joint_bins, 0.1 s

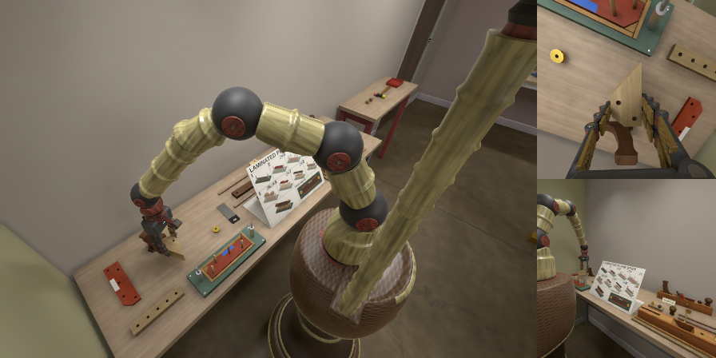R joints -25 30 33 76 0 40 11, 615 268 92, 1 1 -100, -23 97 0, 53. Torso joints 348. Base. Camera 50 516 914, 36 -63 -69, -86 -51 2

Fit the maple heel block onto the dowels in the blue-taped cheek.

127 117 128 135 128 131 107 86 128 128 128 128
